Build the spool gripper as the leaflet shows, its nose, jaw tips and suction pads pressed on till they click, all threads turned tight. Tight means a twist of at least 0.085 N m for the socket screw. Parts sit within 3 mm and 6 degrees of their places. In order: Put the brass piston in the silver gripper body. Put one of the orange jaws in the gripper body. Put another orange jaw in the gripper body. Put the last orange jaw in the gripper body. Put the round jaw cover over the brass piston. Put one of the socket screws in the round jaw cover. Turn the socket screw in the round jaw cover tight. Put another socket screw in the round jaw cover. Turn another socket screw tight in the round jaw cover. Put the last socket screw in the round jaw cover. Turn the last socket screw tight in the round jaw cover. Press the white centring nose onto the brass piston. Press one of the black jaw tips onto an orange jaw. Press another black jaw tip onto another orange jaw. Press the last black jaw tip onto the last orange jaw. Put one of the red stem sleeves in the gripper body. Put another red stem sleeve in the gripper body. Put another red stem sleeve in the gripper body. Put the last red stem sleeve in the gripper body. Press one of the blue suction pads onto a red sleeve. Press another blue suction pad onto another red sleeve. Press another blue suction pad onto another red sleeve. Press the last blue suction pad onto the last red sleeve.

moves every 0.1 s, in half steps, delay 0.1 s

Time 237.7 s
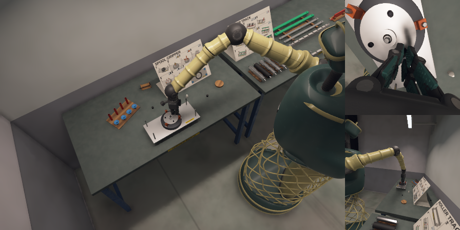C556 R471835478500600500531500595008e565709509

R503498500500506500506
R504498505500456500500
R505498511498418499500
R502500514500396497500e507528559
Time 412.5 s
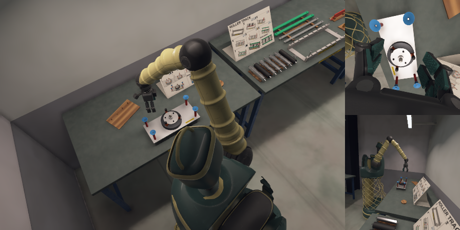C556 R439790463500600500495500600080e507647410

hold
hold
hold
hold
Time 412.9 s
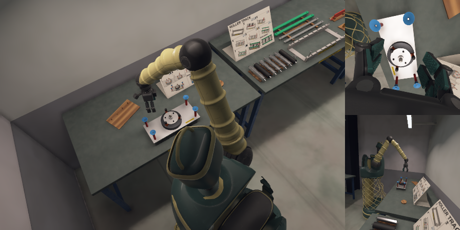C556 R439790463500600500495500600080e507647410

done
